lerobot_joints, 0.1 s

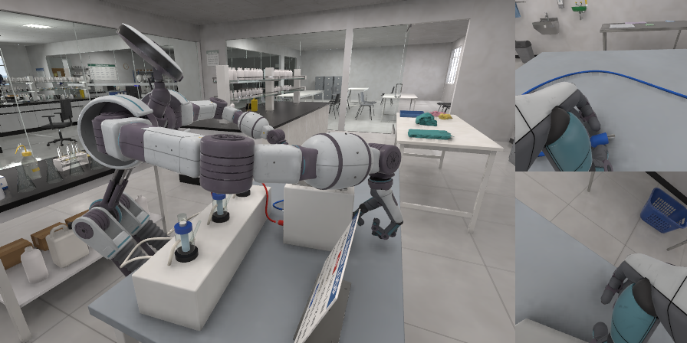R joints 119 37 -96 69 -95 79 -127, 877 -250 889, -45 17 -87, 82 -30 -48, 21, tips 23 25 133, 26 79 136, 9 54 93. L joints 116 79 -105 110 -94 27 -143, 686 351 854, -2 -47 -88, -100 5 0, 14, tips 24 -34 133, 25 -83 136, 8 -54 93. Torso joints 397. Base. Camera 594 -1017 1360, -8 94 -33, 100 8 -2
{"right_j1.pos": 119.2, "right_j2.pos": 37.1, "right_j3.pos": -95.8, "right_j4.pos": 68.8, "right_j5.pos": -94.9, "right_j6.pos": 78.8, "right_j7.pos": -127.1, "right_grip.pos": 18, "right_thumb_x.pos": 23.0, "right_thumb_y.pos": 25.4, "right_thumb_z.pos": 132.6, "right_index_x.pos": 26.1, "right_index_y.pos": 79.4, "right_index_z.pos": 135.6, "right_middle_x.pos": 8.7, "right_middle_y.pos": 54.4, "right_middle_z.pos": 92.8, "left_j1.pos": 115.7, "left_j2.pos": 79.0, "left_j3.pos": -104.7, "left_j4.pos": 110.2, "left_j5.pos": -94.2, "left_j6.pos": 27.3, "left_j7.pos": -143.0, "left_grip.pos": 12, "left_thumb_x.pos": 23.9, "left_thumb_y.pos": -34.0, "left_thumb_z.pos": 133.1, "left_index_x.pos": 25.5, "left_index_y.pos": -83.0, "left_index_z.pos": 135.7, "left_middle_x.pos": 8.3, "left_middle_y.pos": -54.1, "left_middle_z.pos": 92.7, "t1.pos": 397.0, "forward.pos": 0.0, "left.pos": 0.0, "turn_left.pos": 0.0}

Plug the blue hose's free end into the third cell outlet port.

{"right_j1.pos": 119.2, "right_j2.pos": 37.2, "right_j3.pos": -95.8, "right_j4.pos": 69.0, "right_j5.pos": -94.9, "right_j6.pos": 78.7, "right_j7.pos": -127.1, "right_grip.pos": 18, "right_thumb_x.pos": 22.5, "right_thumb_y.pos": 24.7, "right_thumb_z.pos": 132.6, "right_index_x.pos": 26.1, "right_index_y.pos": 79.3, "right_index_z.pos": 135.6, "right_middle_x.pos": 8.6, "right_middle_y.pos": 54.3, "right_middle_z.pos": 92.8, "left_j1.pos": 115.1, "left_j2.pos": 79.0, "left_j3.pos": -104.9, "left_j4.pos": 110.1, "left_j5.pos": -94.7, "left_j6.pos": 26.7, "left_j7.pos": -142.9, "left_grip.pos": 12, "left_thumb_x.pos": 23.7, "left_thumb_y.pos": -33.6, "left_thumb_z.pos": 133.7, "left_index_x.pos": 25.3, "left_index_y.pos": -83.2, "left_index_z.pos": 135.7, "left_middle_x.pos": 8.5, "left_middle_y.pos": -54.1, "left_middle_z.pos": 92.1, "t1.pos": 397.0, "forward.pos": -0.2, "left.pos": 0.0, "turn_left.pos": 0.0}
